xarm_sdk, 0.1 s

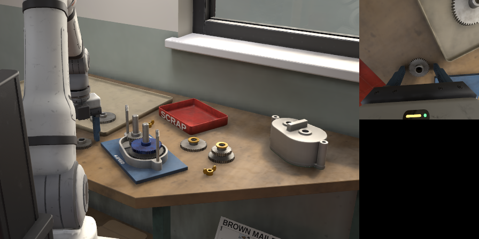R 496 125 16, 1 0 -100, 65 -76 1, 76. Camera -571 -336 573, 90 16 -40, 18 -98 0
arm.set_servo_cartesian([496.3, 124.8, 16.1, 179.7, -0.2, 40.3])
arm.set_gripper_position(584)

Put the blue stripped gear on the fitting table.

arm.set_servo_cartesian([495.9, 124.8, 27.1, 179.7, -0.2, 40.3])
arm.set_gripper_position(691)
